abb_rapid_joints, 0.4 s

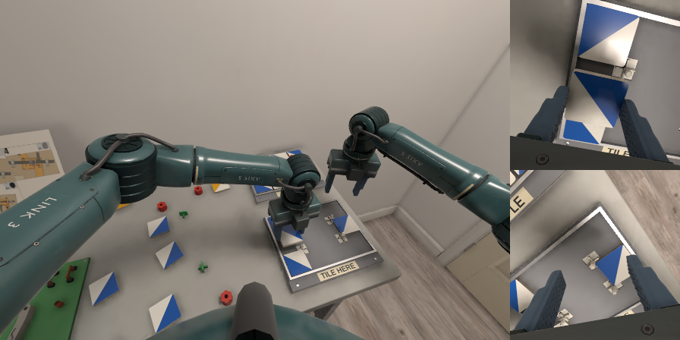R joints 61 39 -60 83 -114 97 45, 526 -243 120, 0 0 -100, -14 -99 -1, 66. L joints 80 -4 -104 74 -96 75 96, 424 -90 69, 0 0 -100, 29 -96 0, 55. Torso joints 488. Base. Head 0 42. Camera 113 0 572, 74 0 -67, 0 -100 0
T_ROB_R: MoveAbsJ [60.7,38.5,-59.7,83.1,-113.8,97.1,44.7], vmax, fine, tool0;
T_ROB_R: g_MoveTo 66.1;
T_ROB_L: MoveAbsJ [80.3,-3.5,-103.5,74.2,-95.8,75.1,96.2], vmax, fine, tool0;
T_ROB_L: g_MoveTo 55.1;
Set_torso [487.7];
Set_base [0.0,0.0,0.0];
Set_head [-0.1,42.4];

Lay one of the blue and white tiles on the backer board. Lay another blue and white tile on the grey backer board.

T_ROB_R: MoveAbsJ [60.6,38.6,-59.7,83.0,-113.9,96.9,44.7], vmax, fine, tool0;
T_ROB_L: MoveAbsJ [79.2,-3.7,-104.2,73.5,-96.8,73.9,96.3], vmax, fine, tool0;
T_ROB_L: g_MoveTo 45.4;
Set_head [-0.2,42.4];
